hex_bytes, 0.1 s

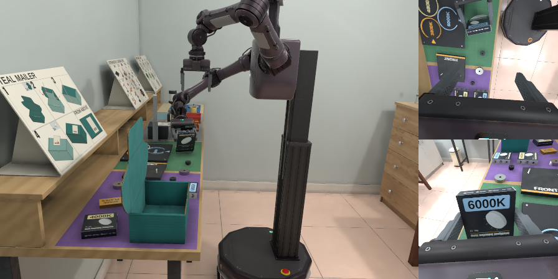R -98 420 1475, 24 45 -86, -96 0 -27, 88. L -50 171 1381, 0 100 1, 100 0 2, 102. Base. Camera 504, 1 28 96, 100 -3 0

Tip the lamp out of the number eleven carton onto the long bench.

80D7F28007FE82E7FD3DE80080080080080080013C800800800
